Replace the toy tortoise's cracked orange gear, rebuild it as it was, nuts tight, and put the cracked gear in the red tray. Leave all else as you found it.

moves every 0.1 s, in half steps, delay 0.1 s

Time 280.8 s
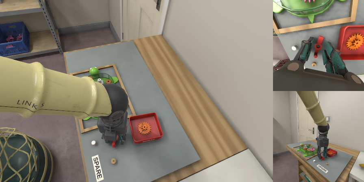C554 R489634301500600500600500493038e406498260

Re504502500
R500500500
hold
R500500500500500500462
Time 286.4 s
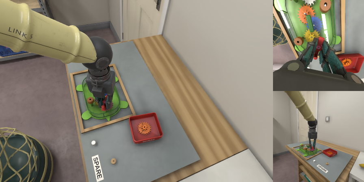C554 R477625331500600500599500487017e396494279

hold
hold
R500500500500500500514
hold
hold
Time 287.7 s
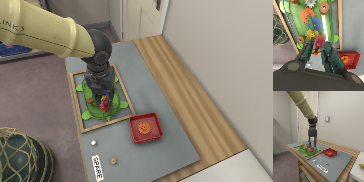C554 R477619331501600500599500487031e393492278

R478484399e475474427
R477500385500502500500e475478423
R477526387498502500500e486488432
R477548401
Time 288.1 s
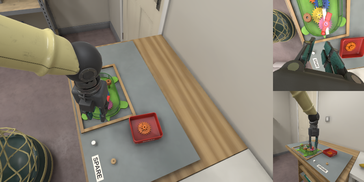C554 R473615311500600501599500486031e388486263

R486566434
R493568467
R497544488498502500500
R498514498
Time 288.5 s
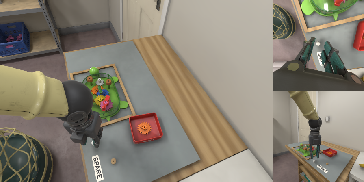C554 R470628296500600500599500485031e391488257

hold
hold
hold
hold
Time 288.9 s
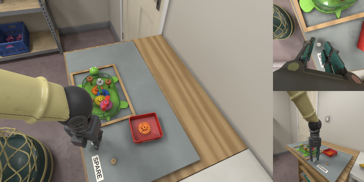C554 R470630295500600500599500484031e391488258

R498500500
hold
hold
hold
R500516502
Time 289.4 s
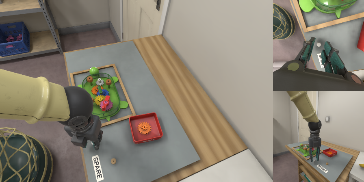C554 R470630295500600500599500484031e391488258

R502530502e522512502
R502526502
R500514500
hold
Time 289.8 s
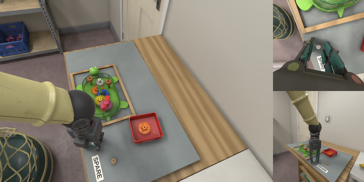C554 R470635295500600500599500484031e395490258

hold
R500500500500500500469
hold
hold
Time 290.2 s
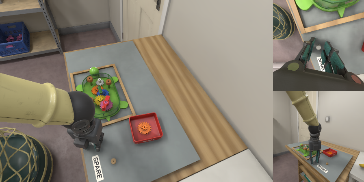C554 R470635295500600500599500484031e395490259

hold
hold
hold
R498482502
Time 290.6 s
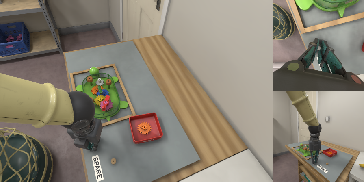C554 R470635295500600500599500484010e395490259

R500462502
R501438506
R502426516e465480489
R508426541
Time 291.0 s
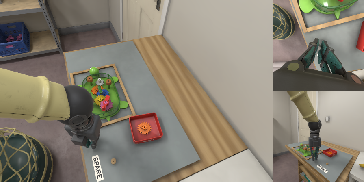C554 R470628296500600500599500484010e390487257

R512436565
R518458586
R521480596e517514554
R522496601
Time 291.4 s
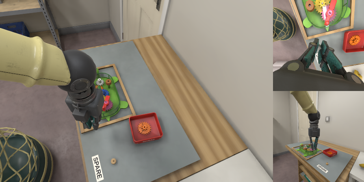C554 R472614309500600499599500484010e386485263

R521502594502500500500
R513516574
R508528547
R506522521
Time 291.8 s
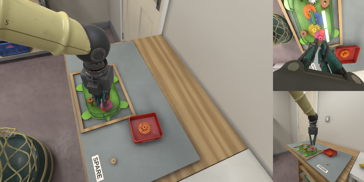C554 R476615328500600499599500484010e391490276

hold
hold
hold
hold
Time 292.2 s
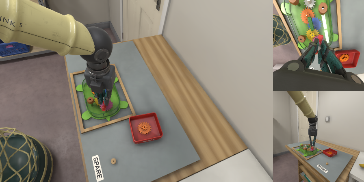C554 R477618331500600500599500484010e393491278

hold
hold
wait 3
R500506502
R500512502
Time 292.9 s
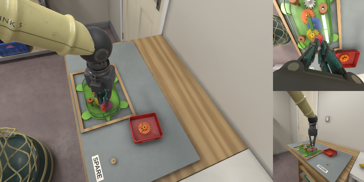C554 R477618331500600500599500484010e393491278

R500514502
R500510502
R500508500
R498506500
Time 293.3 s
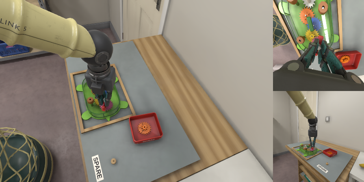C554 R477620331500600500599500484010e394492279

R498504500
hold
hold
R500504500
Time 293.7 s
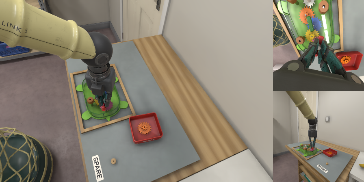C554 R477621331500600500599500484010e394493280

R500510500e509504495
R500510500
R500508500
hold
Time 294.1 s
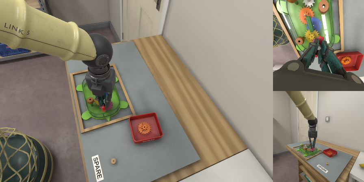C554 R477622331500600500599500484010e395493279

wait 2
R500502500
R500500500
R500496500
R500494500
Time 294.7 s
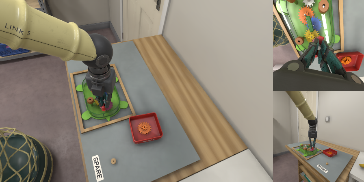C554 R477622331500600500599500484010e395493279

hold
hold
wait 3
R498500500
R498502500500500500513
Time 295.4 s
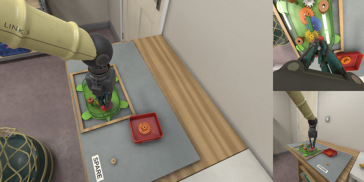C554 R477622331500600500599500484010e395493279

hold
hold
hold
R500498500
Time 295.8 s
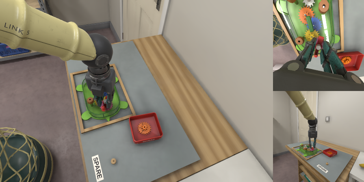C554 R477622331500600500599500484023e395493279

R500480500
R500458500500500500521
R498436498
R503424494500500500540e474480475
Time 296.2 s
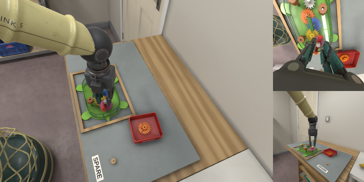C554 R477616331500600500599500484031e393491278

R510420483500500500540e479482466
R517426469500500500540
R520440464500500500533
R519452466
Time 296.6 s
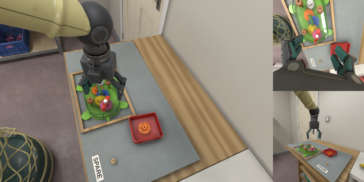C554 R480600326500600500599500484106e388487272

R512474477
hold
hold
hold
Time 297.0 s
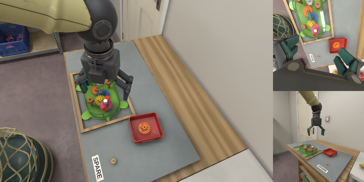C554 R482595322500600500599500485112e387486268

hold
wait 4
R500500502
hold
hold
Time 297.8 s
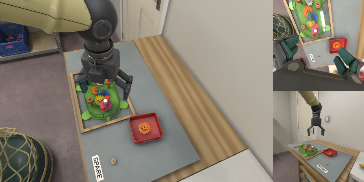C554 R482595323500600500599500484112e387486268

hold
hold
hold
hold
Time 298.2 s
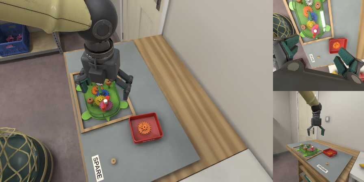C554 R482595323500600500599500484112e387486269

hold
hold
hold
hold
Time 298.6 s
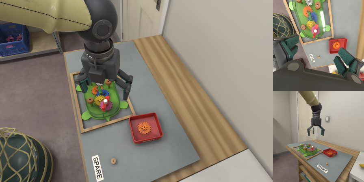C554 R482595323500600500599500484112e387486269

done
